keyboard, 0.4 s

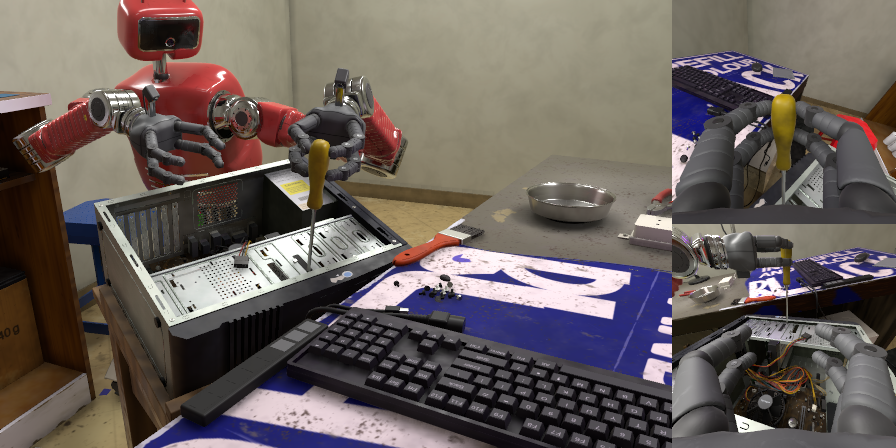R -241 238 1017, 76 31 -57, -63 13 -76, 70, tips 18 -43 146, 18 43 147, -18 43 147, -18 -43 147. L -27 195 825, -20 22 -95, -98 -15 17, 20, tips 18 17 145, 18 -18 145, -18 -17 146, -18 17 145. Camera 1104, -1 33 94, 100 2 0

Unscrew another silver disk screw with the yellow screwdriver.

L> a1 i1 q11 l3 x15
